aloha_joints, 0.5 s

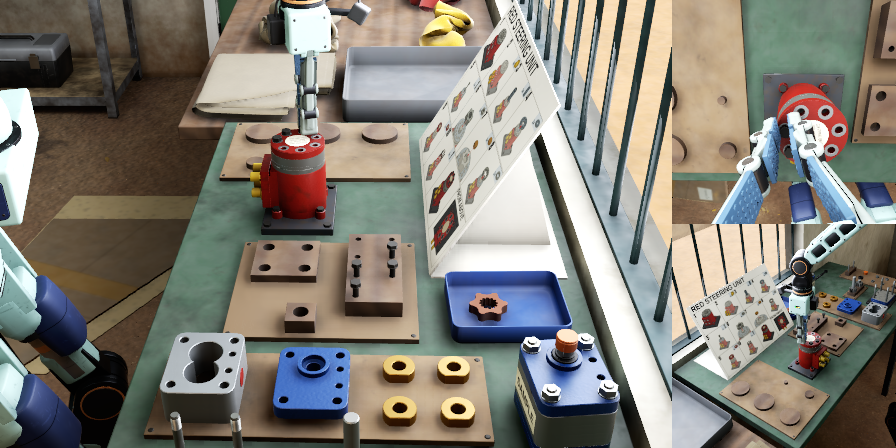R joints -13 30 -5 104 5 46 5, 506 78 969, 0 1 -100, 1 -100 -1, 12. Torso joints 400. Base. Camera 314 -1095 1527, 16 83 -53, 98 -21 -2
[-0.231, 0.526, -0.094, 1.823, 0.079, 0.799, 0.081, 0.09, 0.400, 0.000, 0.000, 0.000]

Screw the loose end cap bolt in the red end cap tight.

[-0.385, 0.539, -0.297, 1.829, 0.218, 0.810, 0.751, 0.05, 0.400, 0.000, 0.000, 0.000]
